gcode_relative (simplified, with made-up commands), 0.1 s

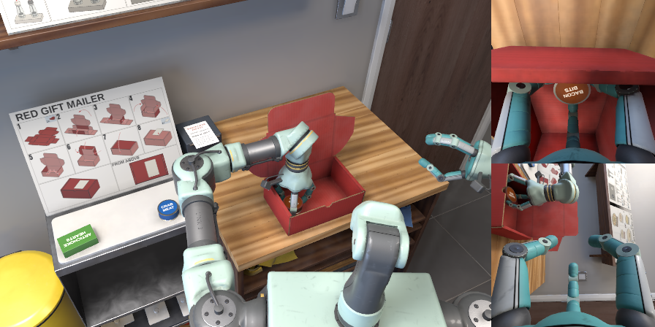R 478 -257 276, 43 90 0, 48 -23 85, 56, tips 0 -36 146, 31 18 146, -32 19 146. L 527 46 20, 0 0 -100, 56 83 0, 50, tips 0 32 147, 30 -17 147, -28 -16 146. Base. Camera -313 160 981, 72 2 -69, 1 -100 -1

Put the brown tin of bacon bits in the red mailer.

T1 G91 G1 X0.0 Y0.0 Z0.0 A0.0 B0.0 C0.0 S55.3
T2 G91 G1 X0.0 Y0.0 Z0.0 A0.0 B0.0 C0.0 S35.1
T2 M100 (thumb) 0.0 5.6 2.3
T2 M100 (index) 8.2 -5.7 3.9
T2 M100 (middle) -7.5 -4.0 4.1
